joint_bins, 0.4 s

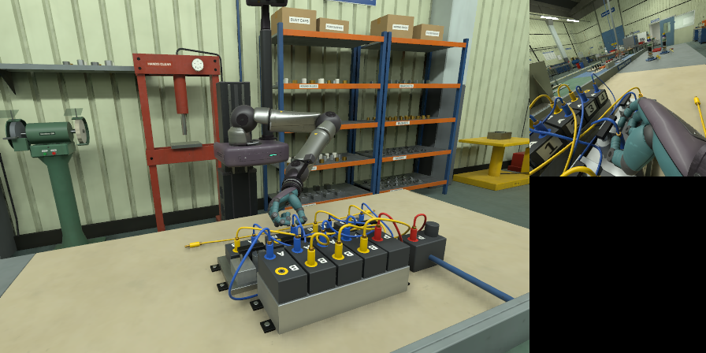R joints -64 95 -64 112 14 -11 146, 603 -45 905, 81 0 -59, 11 -98 16, 8, tips 18 30 107, 18 64 108, 7 44 73, -10 41 64, -21 39 59. Torso joints 743. Base. Camera 1195 -350 1212, -90 35 -25, 37 93 -3

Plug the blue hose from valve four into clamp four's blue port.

128 128 128 128 128 128 128 2 128 132 128 129 123 128 128 128 128 128 127 128 128 128 128 128 128 128 128
